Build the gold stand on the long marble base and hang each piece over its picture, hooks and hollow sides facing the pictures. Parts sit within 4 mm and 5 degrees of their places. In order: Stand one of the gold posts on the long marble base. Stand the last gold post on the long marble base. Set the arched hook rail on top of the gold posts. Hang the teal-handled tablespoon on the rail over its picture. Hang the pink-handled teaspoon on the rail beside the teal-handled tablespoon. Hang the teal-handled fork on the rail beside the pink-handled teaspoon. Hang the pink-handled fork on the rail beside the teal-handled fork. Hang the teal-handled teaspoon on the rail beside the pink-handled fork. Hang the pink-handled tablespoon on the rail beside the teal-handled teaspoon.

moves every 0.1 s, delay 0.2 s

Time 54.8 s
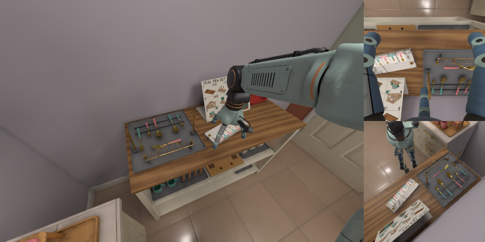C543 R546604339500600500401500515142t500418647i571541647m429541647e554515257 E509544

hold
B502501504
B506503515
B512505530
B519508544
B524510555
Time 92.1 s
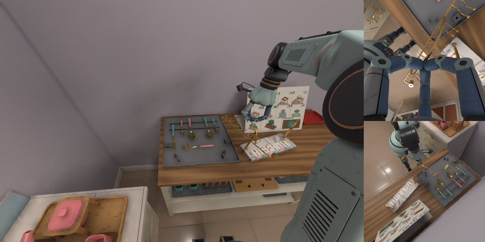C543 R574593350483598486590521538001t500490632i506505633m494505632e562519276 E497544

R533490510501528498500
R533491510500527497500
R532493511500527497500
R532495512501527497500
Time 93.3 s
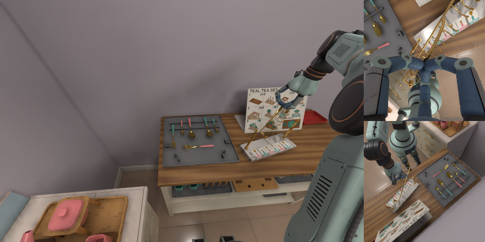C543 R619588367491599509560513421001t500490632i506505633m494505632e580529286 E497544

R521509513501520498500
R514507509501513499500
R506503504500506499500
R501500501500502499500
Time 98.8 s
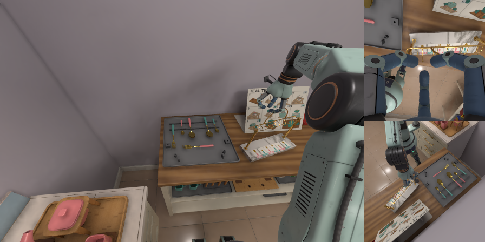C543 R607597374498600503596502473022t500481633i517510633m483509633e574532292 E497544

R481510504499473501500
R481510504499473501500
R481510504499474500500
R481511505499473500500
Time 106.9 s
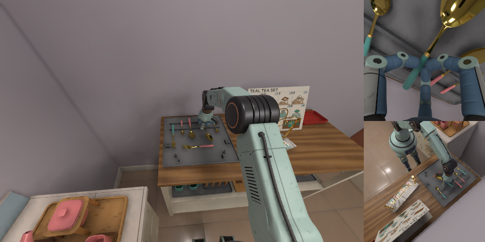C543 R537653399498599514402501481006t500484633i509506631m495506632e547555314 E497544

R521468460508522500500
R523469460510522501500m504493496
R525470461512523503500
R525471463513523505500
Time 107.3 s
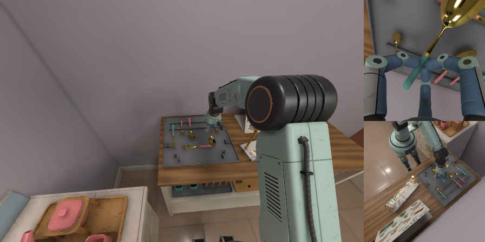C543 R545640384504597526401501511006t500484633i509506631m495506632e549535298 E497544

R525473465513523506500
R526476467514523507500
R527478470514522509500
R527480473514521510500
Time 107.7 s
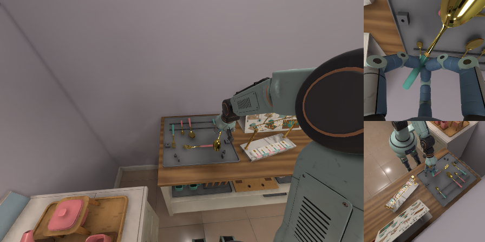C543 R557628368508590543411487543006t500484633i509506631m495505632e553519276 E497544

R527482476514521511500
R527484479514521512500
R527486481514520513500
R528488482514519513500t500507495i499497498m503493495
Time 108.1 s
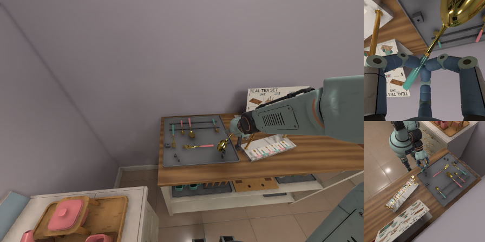C543 R569619357510580559433462563006t500484633i509506631m495505632e554511258 E497544

R530489484514519514500
R530490486513519516500
R530492489513518517500
R530494490513518517500
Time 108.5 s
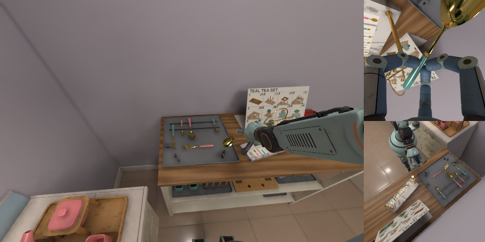C543 R579614351514569571459439568006t500484633i509506630m495505632e554509248 E497544

R531496492513517518500
R532497494513517519500
R532499496512516520500
R532500499512514520500i499497499m502492496
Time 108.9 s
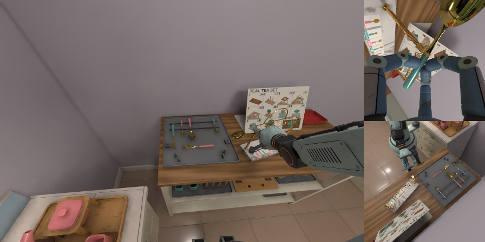C543 R594611347516557580501419558006t500484633i509506630m495505632e554509248 E497544

R532502501512513521500
R532504502512512522500
R532506504512510523500
R534507506512509523500
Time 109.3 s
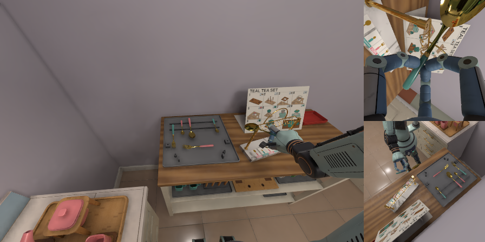C543 R608611347517548586538416539006t500484633i509506630m495505632e560511255 E497544

R534509507512508524500
R534510509512506525500
R534511511512504524500i500497500
R535514513512503525500
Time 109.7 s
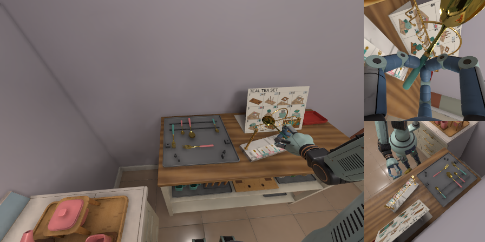C543 R623614350512538592571432518006t500484633i509505630m495505632e575516265 E497544

R535515514512501525500
R536517516513499524500
R537519519514496523500
R538520521514494523500
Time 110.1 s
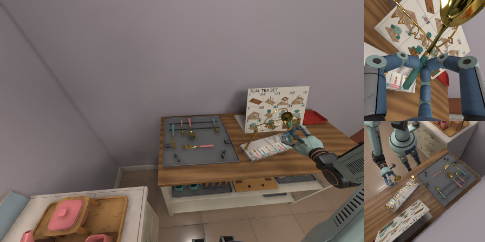C543 R638620356503524597592461507006t500484633i509505631m495505632e595528274 E497544

R539522524514490521500
R538523524513488518500
R530520519511490512500
R519513514508493506500
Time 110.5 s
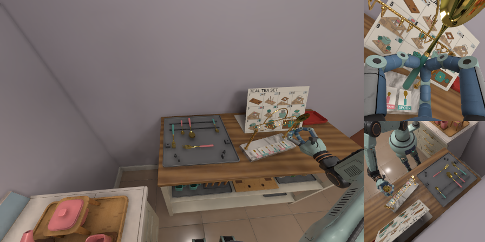C543 R655628366486502599599492514006t500484633i509505631m495505632e617552282 E497544

R509506507504496502500t500508494m502492497
hold
hold
hold
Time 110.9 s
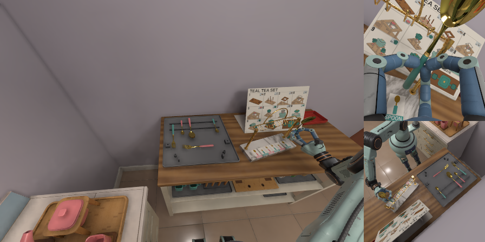C543 R662633371476491597597499524006t500484633i509506631m495505632e626572285 E497544

R499499505
R499499509
R498499513500501500500
R497500515
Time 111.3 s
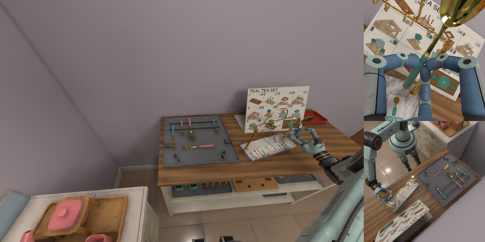C543 R661633372476491597597499524006t500484633i509506631m495505632e626572285 E497544

R496501514
R497503513
R498506509
R499509504
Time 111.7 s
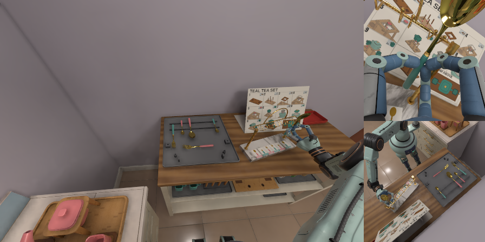C543 R660633378477491597597499523006t500484633i509506631m495505632e625574288 E497544

R499511501
R499511501
R500509501
R500506500
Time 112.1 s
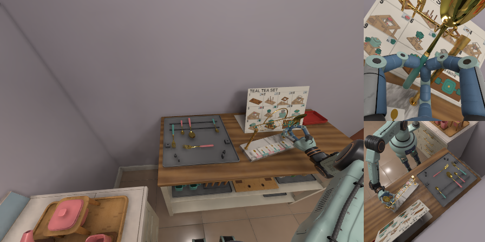C543 R659637380477491597597499523006t500484633i509506631m495505632e625577290 E497544

hold
hold
R500500500
hold
Rt500506496m502496498
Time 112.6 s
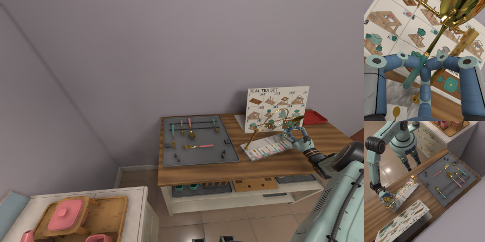C543 R659639380477491597597499523007t500484633i509506631m495505632e625579290 E497544

Rt500502499i500499500m500498499
Rt500499500i501501500m499500500
Rt500496500i503502500m497502500
Rt500496500i504502500m497502500
Rm495503500
Rt500502500m493503500
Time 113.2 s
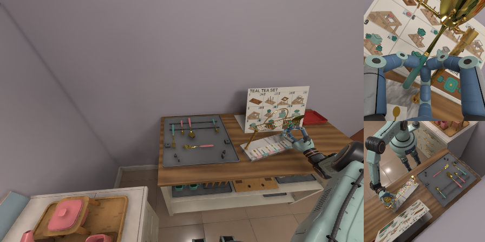C543 R659639380477491597597499523009t500482633i510506631m494506633e625579290 E497544

Ri502501501
Rm495501500
hold
Rt500501500
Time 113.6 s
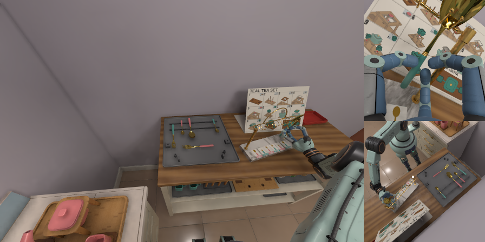C543 R659639380477491597597499523016t500481633i513508631m488509632e625579290 E497544

hold
hold
hold
R501501493
R502501485t500498500i503501501m498501500
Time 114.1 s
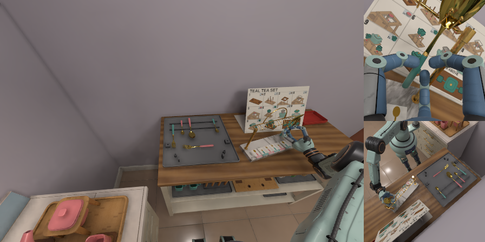C543 R659639380477491597597499523018t500483633i514508632m485509632e625579290 E497544

R498498478498502499500
R491493474494505498500t500498500
R476485475490508494500i501501500m499500500
R462479477486510490500
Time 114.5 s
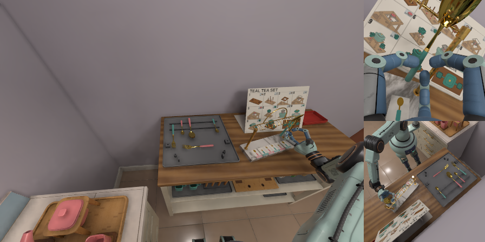C543 R659639374479492597598499521020t500482633i516509633m484510632e626576288 E497544

R455477480484508485500
R453477481484506482500
R454478483485503479500
R453479485485500477500
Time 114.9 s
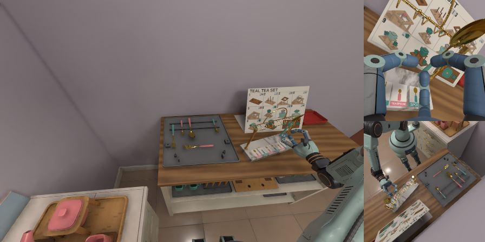C543 R646632364493513599599487509022t500481633i517510633m483510633e613549284 E497544

R454482486486498477500
R455484488487496477500
R457485490488494476500
R458487492488492477500
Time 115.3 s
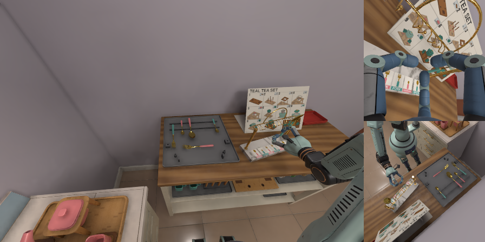C543 R626624357503534594590457513022t500481633i517510633m483510633e590526276 E497544

R458489494488490478500
R459490496489489478500
R460492498490487478500
R460493500490486479500
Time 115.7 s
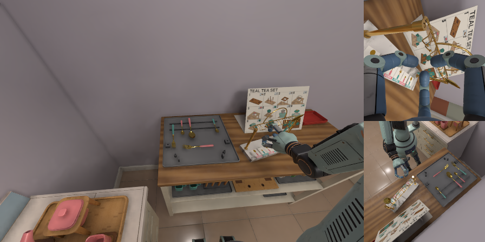C543 R607619352508548587567433531022t500481633i517510633m483510633e570515265 E497544

R460495501490485480500
R460496502490484481500
R461498505490484481500
R462499507490483482500
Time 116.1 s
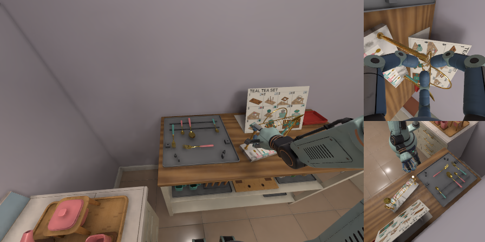C543 R590616352508558581534422553022t500481633i517510633m483510633e558511255 E497544

R462502509490482483500
R464503510490482484500
R468504509491484487500
R475504509493488490500
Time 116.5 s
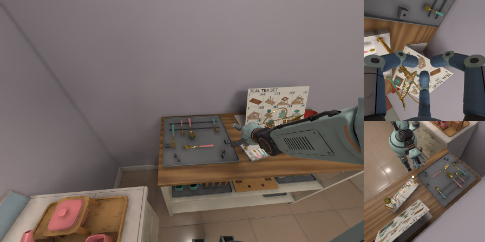C543 R575615353507566574501425567022t500481633i517510633m483510633e555510251 E497544

R477504509493489492500
R474506511492487490500
R469508515491484487500
R464511518489482486500
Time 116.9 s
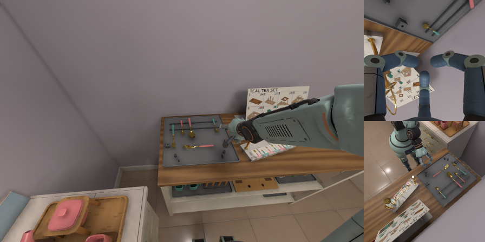C543 R561617358504575566470438573022t500481633i517510633m483510633e554510254 E497544

R462513521487480487500
R462514523487480488500
R462516526487480488500
R463519529487480489500
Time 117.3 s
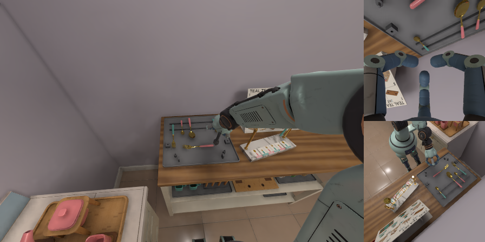C543 R546622365505584553440460569022t500481633i517510633m483510633e551514265 E497544

R464521532487480490500
R465521533487480492500
R467522534488481493500
R468524535490482495500
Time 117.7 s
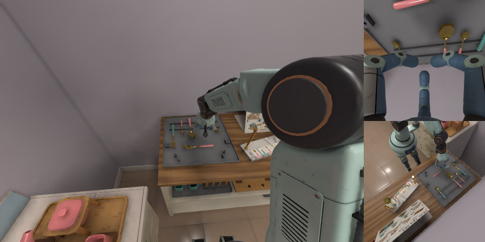C543 R530630377507593537416485553022t500481633i517510633m483510633e544524284 E497544

R469525536491482497500
R471525537492483498500
R473526539494483499500
R474526538496484501500
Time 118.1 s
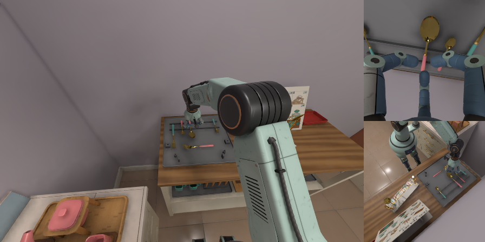C543 R515640391507597521404500528022t500481633i517510633m483510633e535542303 E497544

R475526538499484502500
R479522533501486502500
R486515523502491502500
R492508514502495502500
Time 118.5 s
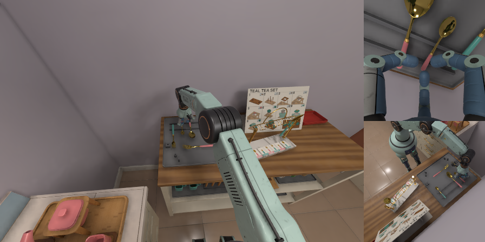C543 R505651405503599514400502506022t500481633i517510633m483510633e529571318 E497544

hold
hold
R500499501501500500500
hold
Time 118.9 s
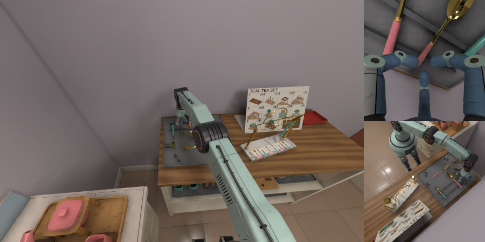C543 R499657414499599515400500494022t500481633i517510633m483510633e527588322 E497544

hold
R500503498499500500500
R500507495
R500511494499500500500
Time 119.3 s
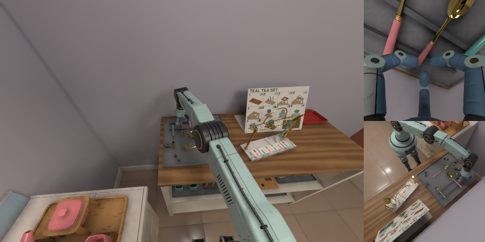C543 R499657414499599516400500494022t500481633i517510633m483510633e527587322 E497544

R500513494498499500500
R499512496
R500509499500500500500
R500505500
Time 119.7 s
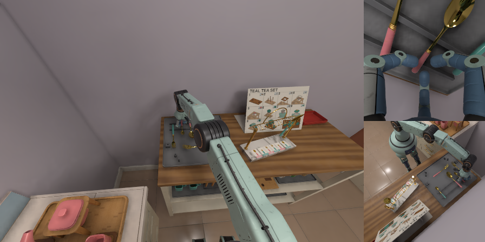C543 R499661412499599514400500493022t500481633i517510633m483510633e527586322 E497544

hold
hold
Rt500505500i496497500m504497500
hold
Rt500505500i496497500m504498500
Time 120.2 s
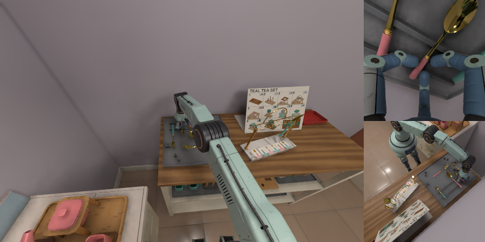C543 R499664411499599514400500493022t500481633i517510633m483510633e527586322 E497544

R500500500t500504500i495498500m505498500
Rt500499500i495498500m505498500
Ri495497500m504497500
Ri500500499m505496499
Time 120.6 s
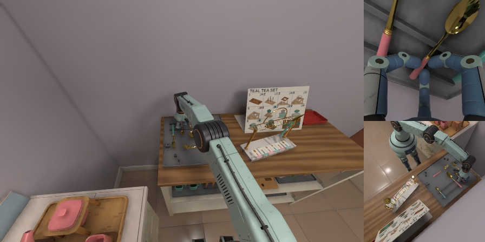C543 R499664411499599514400500493013t500486633i513507633m487508633e527586322 E497544

Rm505496499
hold
Rt500501499i500499500m500499499
Rt500504498i496497498m502498497
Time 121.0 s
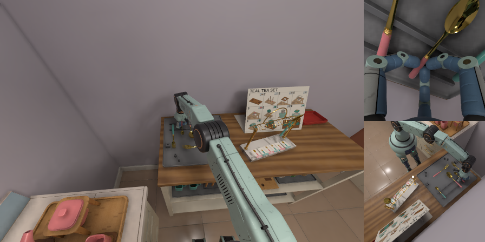C543 R499663411499599514400500493009t500484633i510506632m492505633e527586322 E497544

Rt500506496i493496496m505496495
R500499500t500507496i493496495m507495494
R500495500m506495495
R500491500m506495495
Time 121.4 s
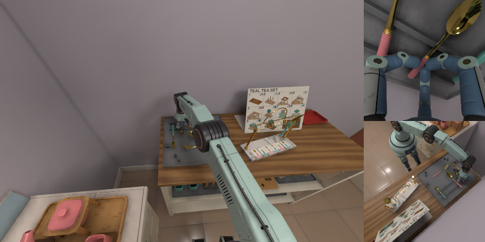C543 R499664411499599514400500493006t500485632i508505631m493505632e527586322 E497544

R500485500
R500481500
R500484500
R500490500
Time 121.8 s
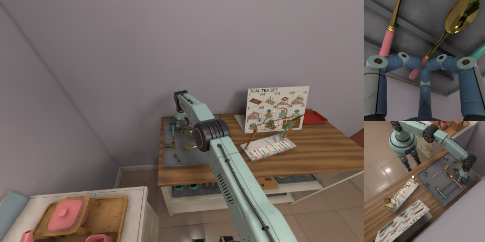C543 R499660411499599514400500493005t500485632i507505631m495505632e527584321 E497544

R500495500
hold
hold
hold
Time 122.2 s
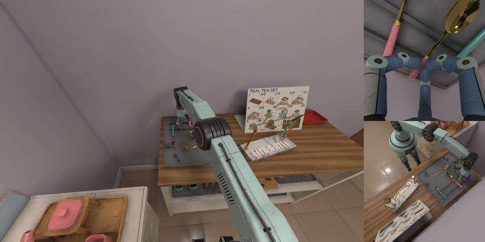C543 R499655411499599514400500493005t500486632i507505631m495505632e527582321 E497544

R504495492500505499500
R509490482501511498500
R515484473503516498500
R520482466505520499500
